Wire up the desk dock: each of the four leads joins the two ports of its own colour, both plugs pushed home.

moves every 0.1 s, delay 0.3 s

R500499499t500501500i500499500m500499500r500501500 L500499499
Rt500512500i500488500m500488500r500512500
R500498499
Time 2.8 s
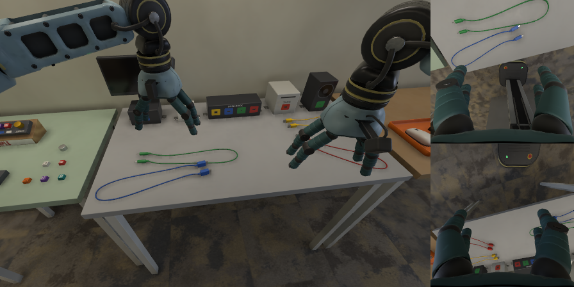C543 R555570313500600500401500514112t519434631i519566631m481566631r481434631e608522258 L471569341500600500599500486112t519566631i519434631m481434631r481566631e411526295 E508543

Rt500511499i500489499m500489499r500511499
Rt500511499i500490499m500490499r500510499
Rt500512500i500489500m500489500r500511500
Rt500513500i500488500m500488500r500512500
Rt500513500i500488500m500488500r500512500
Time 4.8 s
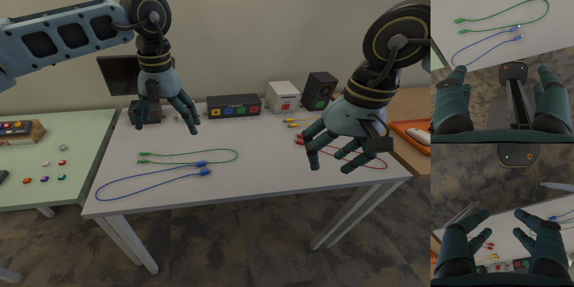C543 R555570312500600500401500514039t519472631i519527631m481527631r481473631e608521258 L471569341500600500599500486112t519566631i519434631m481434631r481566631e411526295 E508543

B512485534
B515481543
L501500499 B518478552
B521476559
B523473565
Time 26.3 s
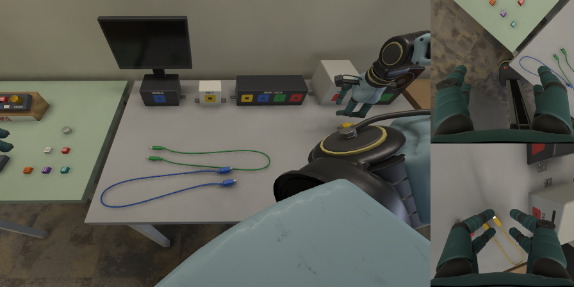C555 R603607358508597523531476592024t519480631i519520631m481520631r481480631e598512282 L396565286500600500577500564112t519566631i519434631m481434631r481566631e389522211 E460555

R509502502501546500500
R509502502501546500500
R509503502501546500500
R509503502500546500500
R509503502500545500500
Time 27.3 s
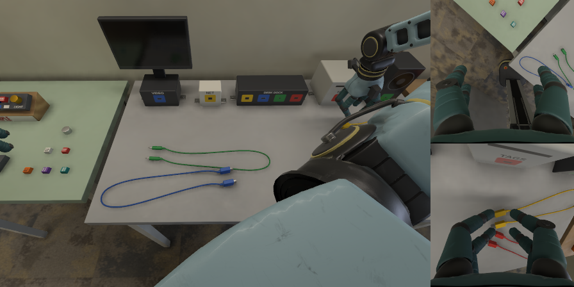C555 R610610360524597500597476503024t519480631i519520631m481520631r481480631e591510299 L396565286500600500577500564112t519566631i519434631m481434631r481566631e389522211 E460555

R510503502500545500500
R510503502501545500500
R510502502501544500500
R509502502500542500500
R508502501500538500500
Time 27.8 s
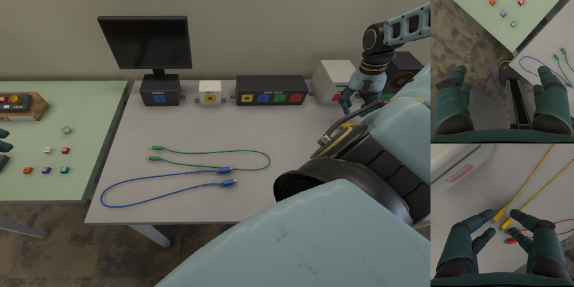C555 R614612361519597485576476440024t519480631i519520631m481520631r481480631e589516308 L396565286500600500577500564112t519566631i519434631m481434631r481566631e389522211 E460555

R506502500500529500500
R504501500500520499500
hold
R501499499
R501499498500502500500
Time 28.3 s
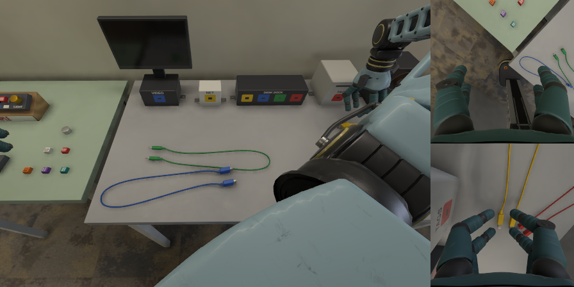C555 R617613362509597478538476411024t519480631i519520631m481520631r481480631e590521311 L396565286500600500577500564112t519566631i519434631m481434631r481566631e389522210 E460555

hold
hold
R500499499
hold
hold
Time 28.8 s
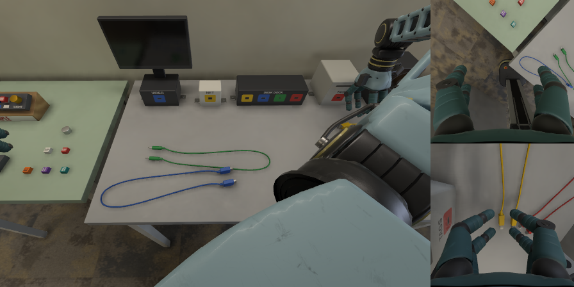C555 R618613362507597477529476408024t519480631i519520631m481520631r481480631e590522312 L396565286500600500577500564112t519566631i519434631m481434631r481566631e389522211 E460555

R499506499498500499500t500505500i500495500m500495500r500505500
R498513500495501498500
R497519501493501498500i500495500m500495500r500505500
R496522502492501498500t500509496i500487495m500487495r500513495
R498522501494501498500t500501500i500499500m500499500r500501500
R499521499
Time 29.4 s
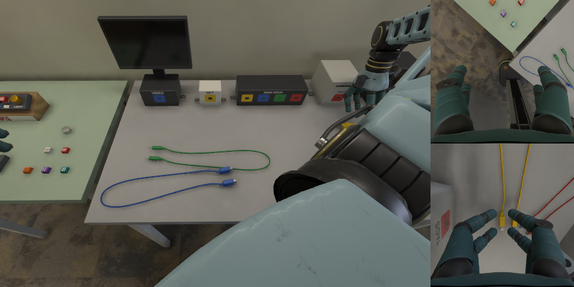C555 R617616363508596472528471408015t519485631i519516631m481516631r481484631e590526315 L396565286500600500577500564112t519566631i519434631m481434631r481566631e389522211 E460555

R500517496
R500513495
R501507493
R502503492
R502501491
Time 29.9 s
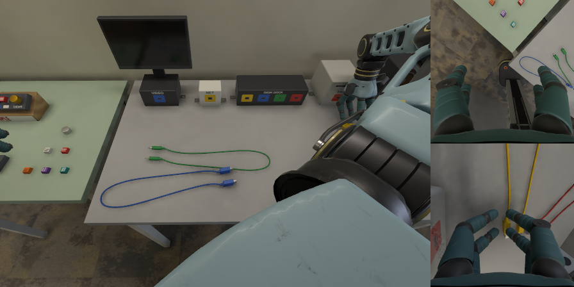C555 R617623363510594467527466410012t519486631i519514631m481514631r481486631e590533317 L396565286500600500577500564112t519566631i519434631m481434631r481566631e389522210 E460555

R503502490
R503502490503500501500
R502502490506500502500
R502502491511500503500
R502502491516500504500
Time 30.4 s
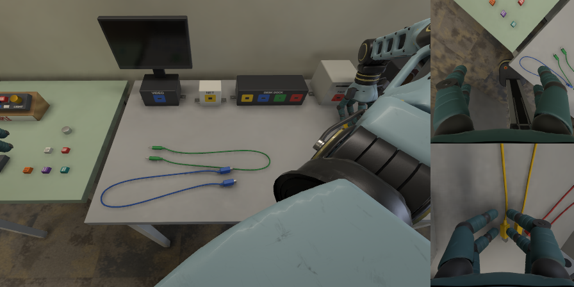C555 R618625360510594467527466410012t519486631i519514631m481515631r481486631e590533317 L396565286500600500577500564112t519566631i519434631m481434631r481566631e390522211 E460555

R503502491519500506500m500498500
R503501491520500506500m500498500
R503501491518500505500t500499500m500498500
R503500491514500504500m500498500
hold
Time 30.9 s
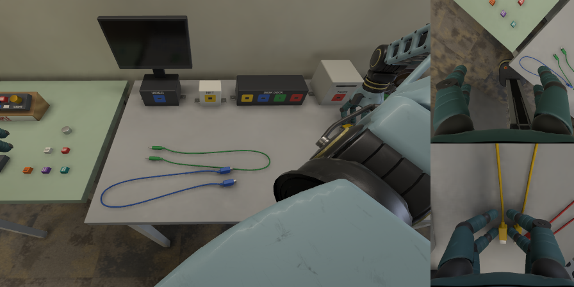C555 R619626357505599485529484406012t519486631i519514631m481515631r481485631e591525312 L396565286500600500577500564112t519566631i519434631m481434631r481566631e390522211 E460555

hold
R500499498r500501500
R500500498501500500500
hold
hold
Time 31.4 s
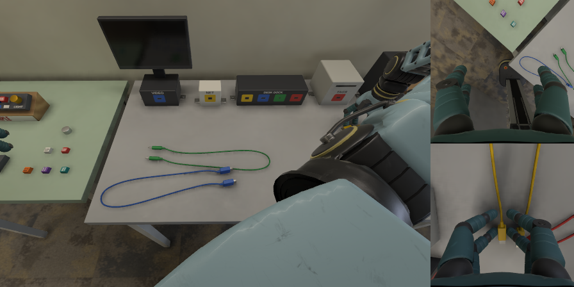C555 R619626356500600500529500404013t519485631i519514631m481514631r481485631e594520305 L396565286500600500577500564112t519566631i519434631m481434631r481566631e389522211 E460555

Rr500502500
Rt500505500i500495500r500501500
R500501499
R500502499t500505500i500495500
Rt500505500i500495500e503504499
Rt500505500i500495500
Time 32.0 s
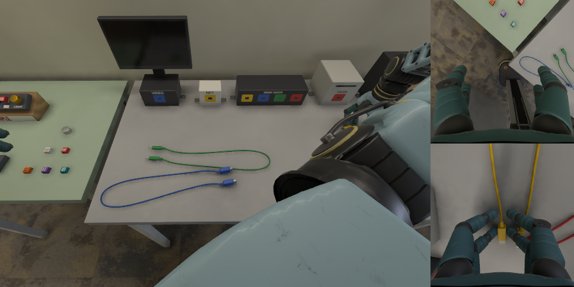C555 R619626355500600500529500404009t519488631i519513631m481514631r481485632e594520304 L396565286500600500577500564112t519566631i519434631m481434631r481566631e389522211 E460555

Rt500505500i500495500
Rt500505500i500495500
Rt500506500i500494500
Rt500506499i500493499
Rt500511495i500485493m500486495r500514495
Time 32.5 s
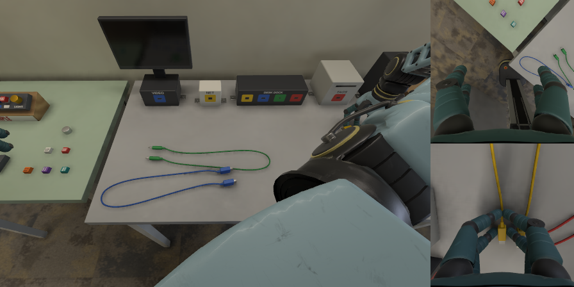C555 R619627356500600500529500404000t519493632i519507631m481514631r481485631e595520304 L396565286500600500577500564112t519566631i519434631m481434631r481566631e390522211 E460555

Rt500526483i500464473m500464478r500536478
R500499499t500536470i500452451m500452458r500548458
R499493500t500538466i500451444m500451450r500550451
R499484500t500537467e501493492
R499475499t500536468
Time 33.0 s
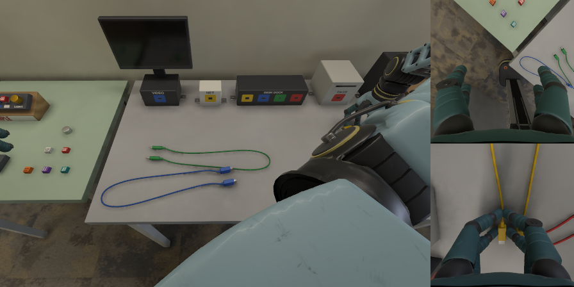C555 R620626356501600500529500404000t519496632i519506632m481512631r481487631e595520304 L396565286500600500577500564112t519566631i519434631m481434631r481566631e390522211 E460555

R500471498
R500473497
R500481498
hold
hold
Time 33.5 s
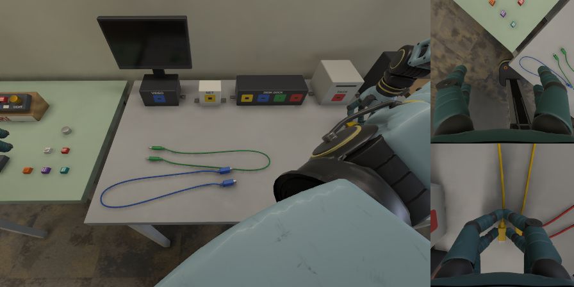C555 R619619355501600500529500404000t519497631i519506632m481511631r481488631e594516300 L396565286500600500577500564112t519566631i519434631m481434631r481566631e389522211 E460555

hold
hold
R490495500500486500500
R479491501500471500500
R471488501500460500500
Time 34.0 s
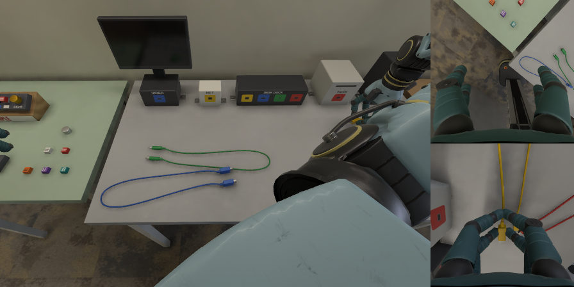C555 R619616355500600500529500404000t519497631i519506632m481511631r481488631e594515299 L396565286500600500577500564112t519566631i519434631m481434631r481566631e389522211 E460555

R468487501500455501500
R467487501500454501500
R468486502500453501500
R468487501500453501500
R468488501500453500500
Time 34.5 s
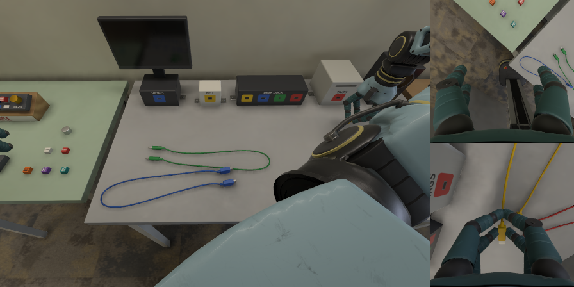C555 R610613356500600500566500425000t519497631i519506632m481511631r481488631e594512296 L396565286500600500577500564112t519566631i519434631m481434631r481566631e389522211 E460555

R467490500500453500500
R467493500500453501500
R467496499500453501500
R467498498500453501500e502503500
R467499498500453501500
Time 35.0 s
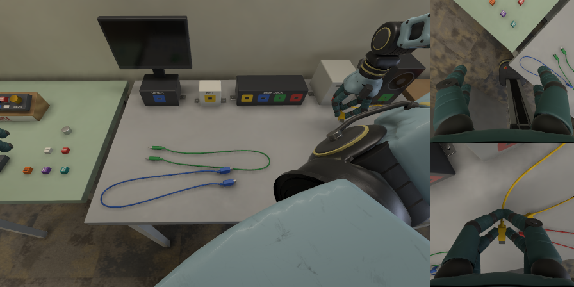C555 R599608357500600500597500475000t519497631i519506632m481511631r481488631e595511293 L396565286500600500577500564112t519566631i519434631m481434631r481566631e389522211 E460555

R467499497500453500500
R467500498500453500500
R467500498500454501500
R467500498500454501500
R467500497500453501500
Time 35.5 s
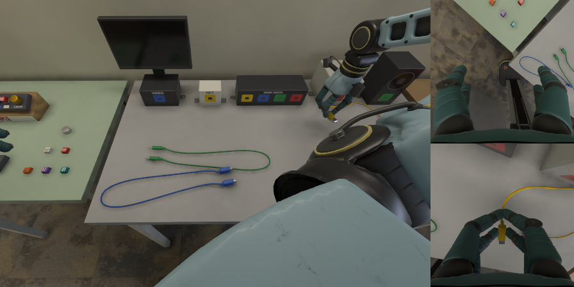C555 R584608357500600499589500545000t519497631i519506632m481511631r481488631e596513293 L396565286500600500577500564112t519566631i519434631m481434631r481566631e390522211 E460555

R467500497500453500500
R467500497500453500500
R467500498500453500500
R467500498500453500500
R467500498500453500500
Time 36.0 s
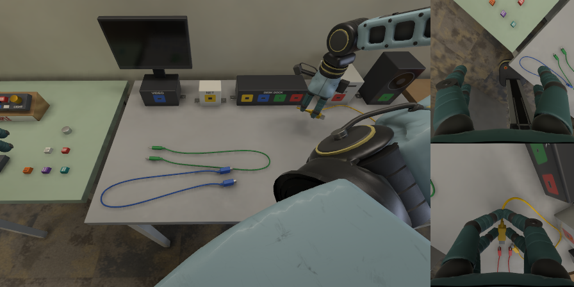C555 R572608357500600499549501587000t519497631i519506632m481511631r481488631e597516294 L396565286500600500577500564112t519566631i519434631m481434631r481566631e390522211 E460555

R467501498500454500500
R467502499500453501500
R467503500500453501500
R467506503500453500500
R467509505500454500500
